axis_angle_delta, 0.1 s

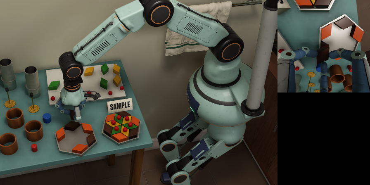R 569 79 84, 0 0 -100, 75 66 0, 31, tips 0 -26 133, 19 12 132, -19 12 132. Base. Camera 638 1125 1248, -21 -68 -70, -97 22 8

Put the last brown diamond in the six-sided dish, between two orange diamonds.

position: 2.4 4.6 -0.2; rotation: 0.58 -0.50 -0.64 0.3; gripper: 1.6; thumb: 0.0 0.4 -0.3; index: -0.3 -0.3 -0.2; middle: 0.2 -0.2 -0.1
base: 0.0 0.0 0.0
